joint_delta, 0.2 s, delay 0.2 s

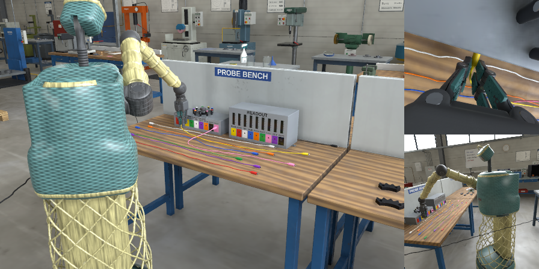R joints 120 -8 -35 95 54 -40 -14, 772 -456 62, 5 -6 -100, -67 -74 1, 12. Torso joints 702. Base. Camera -1618 -339 774, 94 -10 -32, -11 -99 -2

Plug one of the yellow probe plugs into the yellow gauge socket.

R501500500500499499501511 B500500500
